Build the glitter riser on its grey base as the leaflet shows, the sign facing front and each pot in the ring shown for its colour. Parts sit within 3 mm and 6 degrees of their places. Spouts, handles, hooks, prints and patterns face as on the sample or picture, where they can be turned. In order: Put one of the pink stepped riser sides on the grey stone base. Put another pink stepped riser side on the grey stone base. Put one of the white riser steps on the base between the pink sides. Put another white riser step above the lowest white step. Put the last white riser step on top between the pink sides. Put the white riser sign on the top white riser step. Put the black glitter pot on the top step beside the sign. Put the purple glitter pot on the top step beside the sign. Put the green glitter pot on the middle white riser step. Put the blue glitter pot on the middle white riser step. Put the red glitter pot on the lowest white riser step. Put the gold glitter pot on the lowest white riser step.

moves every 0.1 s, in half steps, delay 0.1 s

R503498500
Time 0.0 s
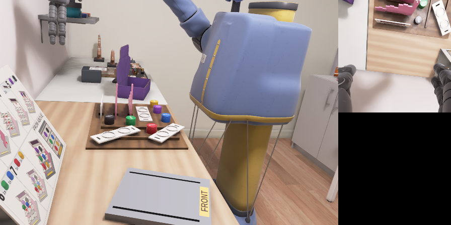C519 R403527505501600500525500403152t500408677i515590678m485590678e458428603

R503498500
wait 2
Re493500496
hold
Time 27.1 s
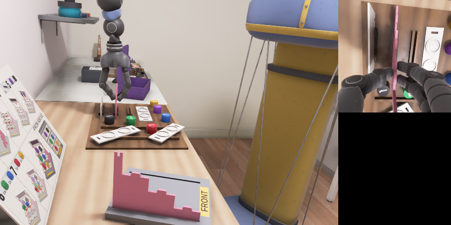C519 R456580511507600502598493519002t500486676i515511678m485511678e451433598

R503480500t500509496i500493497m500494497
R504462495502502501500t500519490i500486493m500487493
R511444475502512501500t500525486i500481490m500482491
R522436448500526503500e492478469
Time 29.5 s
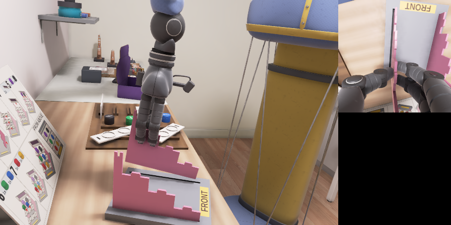C519 R495571401492600495489494401000t500488675i515510677m485510677e466449500

R502498501
hold
hold
hold
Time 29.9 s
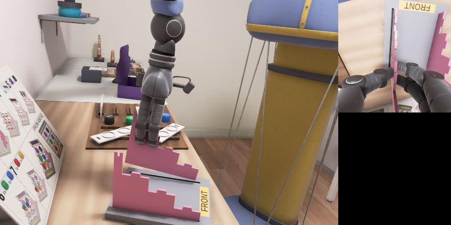C519 R495572401492599494489493401000t500488675i515510677m485510677e466449500

R505504504498500499500
R505510507497500497500
R503512508497500497500
R503508505498500496500
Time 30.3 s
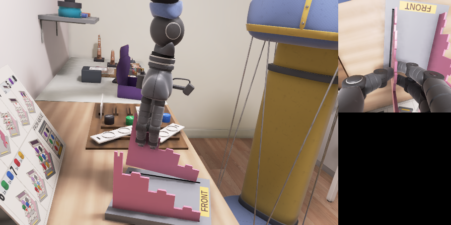C519 R495573402493600493489492401000t500488675i515510677m485510677e465450502

R505506504
R504506501
R505506504
R505504507
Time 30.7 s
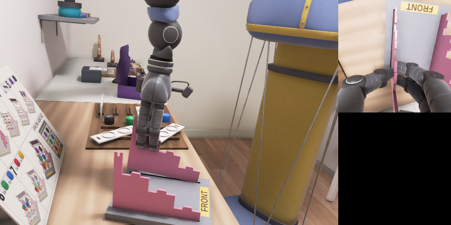C519 R495575402494600493489492401000t500488675i515509677m485510677e465452503

R505504507
R506504505
R507502501
R507498495
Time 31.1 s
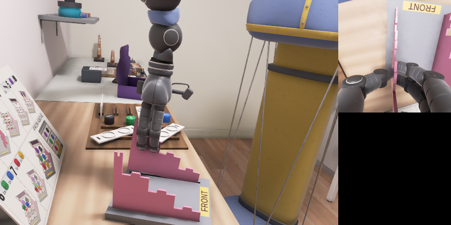C519 R496577404494600493489492401000t500488675i515510677m485509677e465453504

hold
hold
hold
hold
R504502501500500497500
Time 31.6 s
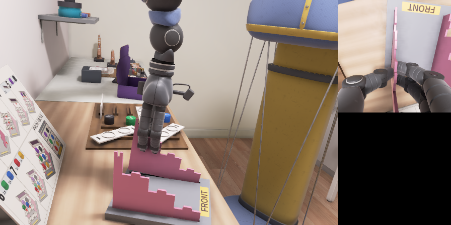C519 R496577403494600493489492401000t500488675i515510677m485510677e465453504

R506506500498502493500
R502510501499502492500
R496510502499500492500e498508509
R497510500498498493500
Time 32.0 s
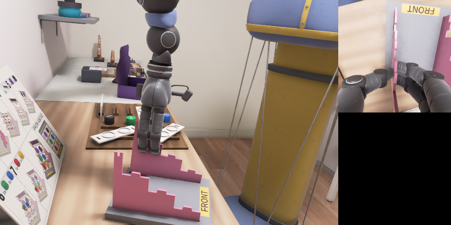C519 R496579403498600492487492401000t500488675i515510677m485510677e465455505

R497508500497500495500
hold
hold
hold
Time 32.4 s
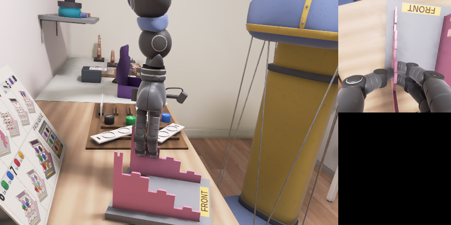C519 R495581403503600491487492401000t500488675i515510677m485510677e464456507

hold
hold
R503498500
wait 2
R502500501t500512495i500490496m500491496
Rt500501500i500499500m500499500
Rt500498500i500501500m500501500
Rt500497500i500503500m500503500
R503500500t500497500i500504500m500504500
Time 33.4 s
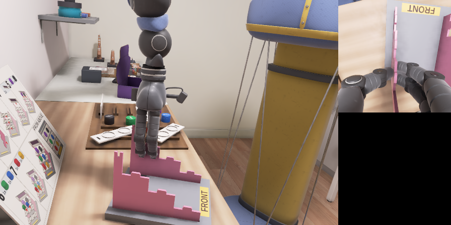C519 R495581403503600491487491401002t500486676i515511678m485511678e464456507

Rt500495500i500507500m500506500
Rt500495500m500506500
hold
Rt500498501
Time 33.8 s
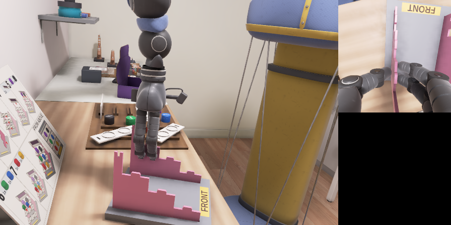C519 R495581403503600491487491401013t500481676i515517678m485517677e464456507

hold
R503488500m500500501
R503474500
R503452500
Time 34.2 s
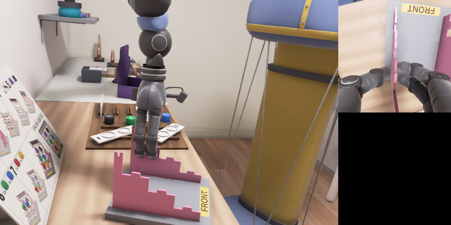C519 R495580403502600491487491401016t500480677i515518678m485519678e464456507

R502430501
R496410510502494501500t500492500i500509500m500509500e486446507
R489400525504488501500t500483500i500517500m500517500e481436518
R473414548504476501500t500479500i500521500m500521500e474442541
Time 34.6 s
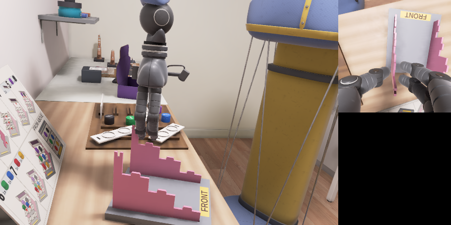C519 R494565405502600491490491401022t500477677i515522678m485522678e461449509

R454450577505462504500e469456566
R444490594505454504500e468472579
R441520600506452502500e474490575
R441534597506452502500e478500577
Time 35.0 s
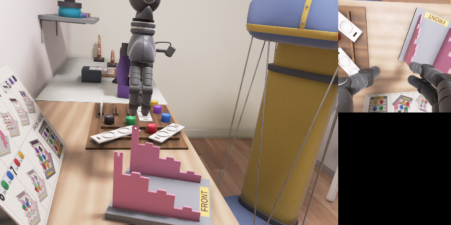C519 R484557421502600494518494402059t500458677i515540678m485540679e455438522

R441538597505452504500e481504576
R444542597505452504500e484502573
R447548594506454502500
R450554584506458502500
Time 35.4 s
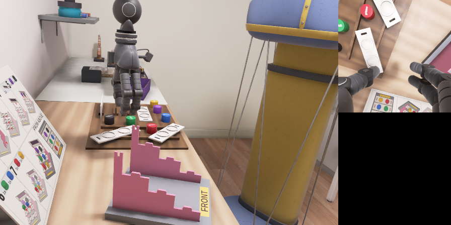C519 R472566442501600498551497414060t500458677i515540678m485540679e450438539

R459562568504466501500
R472566547502476501500
R484570534502484501500e502530510
R491560519502490501500
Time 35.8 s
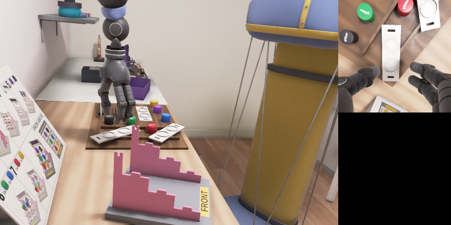C519 R463580455501600500569499428060t500458677i515540678m485540679e449442549

R499542507
R503522503
R502506501
hold
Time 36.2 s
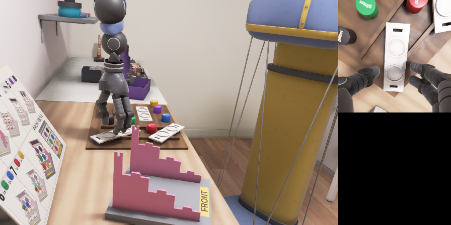C519 R462589457501600501571500430060t500458677i515540678m485540679e450446549

hold
hold
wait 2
R504496498
hold
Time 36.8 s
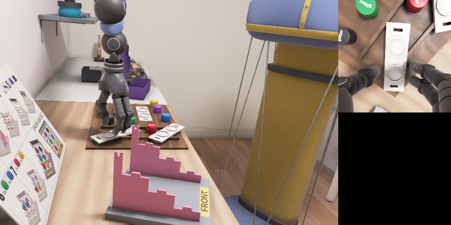C519 R462589457501600501571500430060t500458677i515540678m485540679e450446549

hold
hold
R501506498
R501516498
R503524500
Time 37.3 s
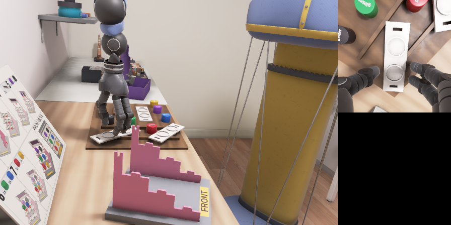C519 R462590457501600501571500430060t500458677i515540678m485540679e450447548

R504528501
R503524500
R503514500t500504500i500496500m500495500
R503506500t500505500i500495500m500494499
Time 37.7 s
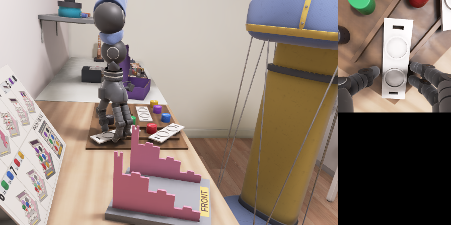C519 R462595457501600501571500430060t500458677i515540678m485540679e451451547

R504502501t500505500
R503500500t500505500i500495500m500494500
Rt500501500i500495500m500500501
Rt500503499i500499500m500499500
Rt500508498i500495499m500495498
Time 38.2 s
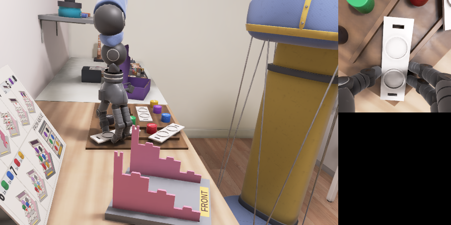C519 R462596457501600501571500430050t500462677i515535678m485535679e451451547

R503496500t500514496i500491498m500490497
R503482500t500516496i500489497m500489497
R503462500i500489497m500488497e496478502
R503436500e493464508
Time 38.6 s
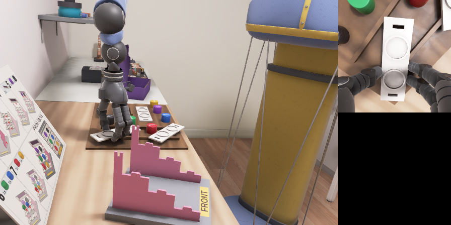C519 R462594457501600501571500430048t500464676i515535678m485534678e451451547

R504412498i500489498e492454512
R507392495e492448512
R511382488502498501500e493438505
R525386469502492501500
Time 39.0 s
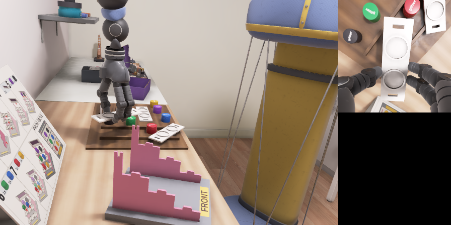C519 R463576456500600500571500430048t500464676i515535678m485534678e449441550

R542402446503486500500
R560432422501482498500
R572460409501480498500e518484401
R576482404503478500500e524494394
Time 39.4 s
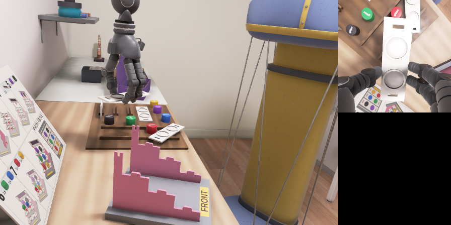C519 R472558443501600500579500438048t500464676i515535678m485534678e449431542

R576490402500478500500e528502392
R577498403500476500500e534508391
R577494400500476500500e540504394
R579498404500478500500e544506395
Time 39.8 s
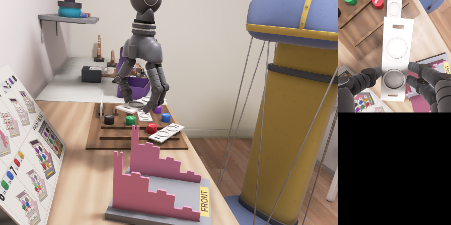C519 R488557422500600501588500452048t500464676i515535678m485534678e455430519

R580498403500478500500e550508395
R577496403499476502500e553506400
R577496400497476500500e557504401
R576502402498478499500
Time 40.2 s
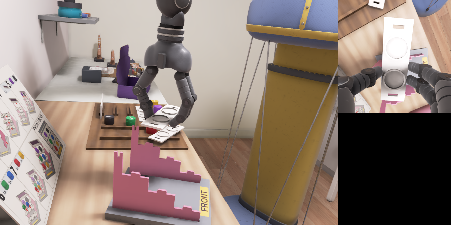C519 R504557401500600502595500468048t500464676i515535678m485534678e466430496

R575514406500478500500
R566534419499480502500
R551550436499486502500
R535566457497490500500
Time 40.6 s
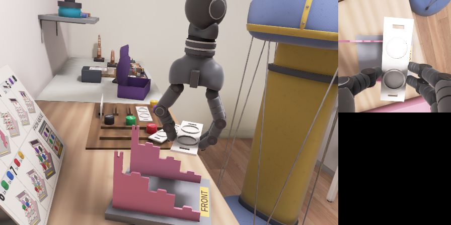C519 R518562383500600502598500483048t500464676i515535678m485534678e480433476

R524576473497492500500e539550462
R512580489
R507574495
R503556500
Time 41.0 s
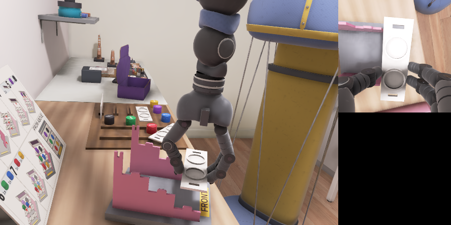C519 R522578377501600502599500487048t500464676i515535678m485534678e489443468

R502536501
R502516501
R503506503
R502500501
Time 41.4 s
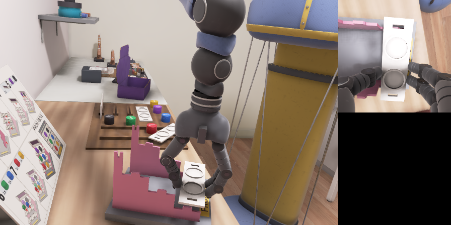C519 R522586377500600501599500487048t500464676i515535678m485534678e491449467

hold
hold
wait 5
R496502502500498500500
R492506503498496499500
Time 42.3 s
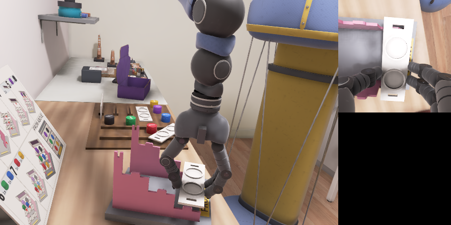C519 R522586377500600501599500487048t500464676i515535678m485534678e490450468

R493508502
R499508502
R504508501
R504508501
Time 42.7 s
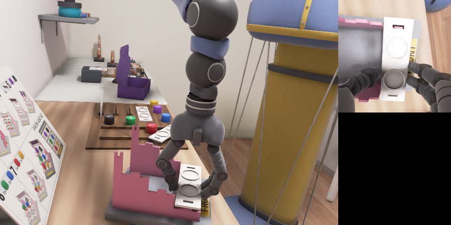C519 R520588377501600500599499489048t500464676i515535678m485534678e490451469

R503506500
R503506500
R503506500503500500500
R503506500506500500500
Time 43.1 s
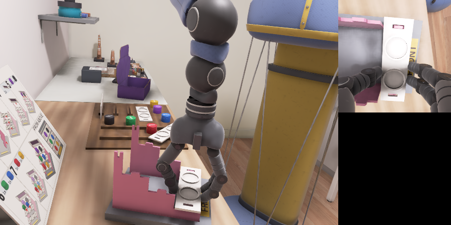C519 R521590377501600500599499489048t500464676i515535678m485534678e490452468

R503502500
R503500500
hold
hold
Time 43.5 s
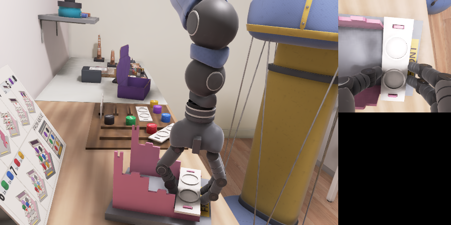C519 R521591377501600503599499489048t500464676i515535678m485534678e492453467

Rt500511498i500491498m500491498
Rt500504499i500497499m500497499
Rt500499500i500501500m500501500
Rt500498500i500502500m500502500
Rt500497500i500503500m500503500
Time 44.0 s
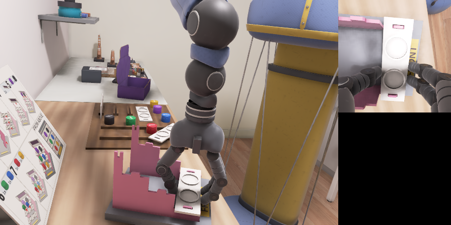C519 R521591377501600503599499489051t500462676i515536678m485536678e492453467

Rt500496500i500504500m500504500
hold
hold
R502496501
R502488501m500501500
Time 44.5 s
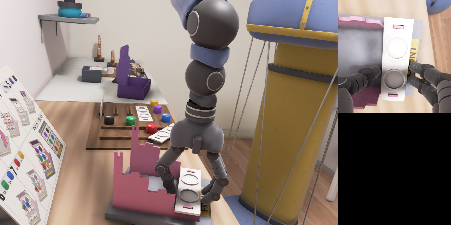C519 R521591377501600503599499489058t500459676i515540678m485539678e492453467

R503478500
R503468500
R502462501e498476496
R502466501
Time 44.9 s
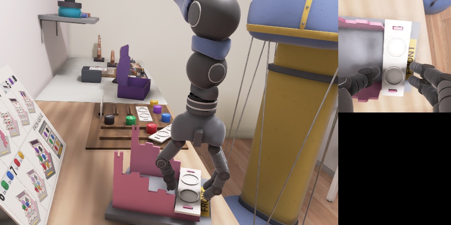C519 R521586377501600502599499489059t500459676i515540678m485540678e491451467

R503476500
R503490500
hold
hold
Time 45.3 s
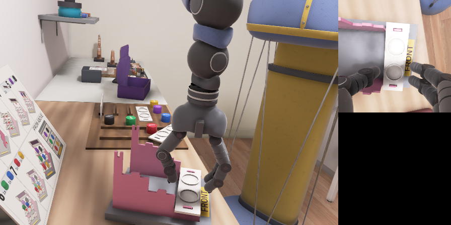C519 R521582377501600502599499489059t500459676i515540678m485540678e490447467

hold
Rt500497501i500503501m500503501
Rt500486504i500515504m500515504
Rt500467505i500533504m500527504
Rt500460502i500538501m500542501
